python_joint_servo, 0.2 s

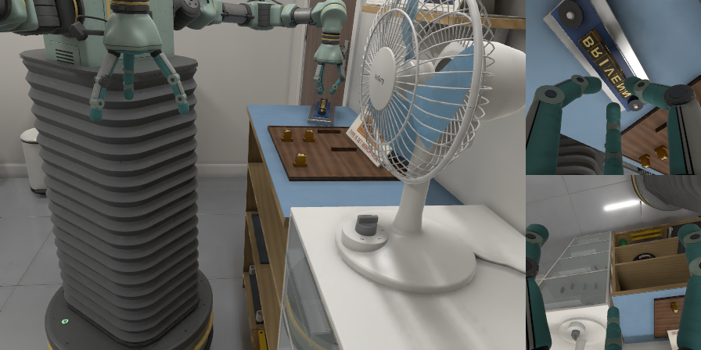R joints 99 54 -79 126 -120 126 119, 384 -239 199, 0 0 -100, 0 100 0, 142, tips 0 -82 147, 71 41 147, -71 41 147. L joints 31 85 -26 97 -133 117 -10, 368 567 97, 0 0 -100, 94 35 0, 30, tips 0 23 147, 20 -12 146, -20 -11 147. Torso joints 360. Base. Camera 950 -710 391, -49 77 -41, 83 55 5
right.servo_j([1.722, 0.935, -1.385, 2.191, -2.095, 2.203, 2.082])
right.gripper.move(0.142)
right.move_thumb(0.000, -0.082, 0.147)
right.move_index(0.071, 0.041, 0.147)
right.move_middle(-0.071, 0.041, 0.147)
left.servo_j([0.549, 1.485, -0.459, 1.691, -2.325, 2.050, -0.172])
left.gripper.move(0.030)
left.move_thumb(0.000, 0.023, 0.147)
left.move_index(0.020, -0.012, 0.146)
left.move_middle(-0.020, -0.011, 0.147)
torso.move(0.360)
base.move(0.000, 0.000, 0.000)

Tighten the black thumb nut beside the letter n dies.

left.servo_j([0.674, 1.433, -0.551, 1.734, -2.386, 2.119, -0.699])
left.move_middle(-0.020, -0.011, 0.146)
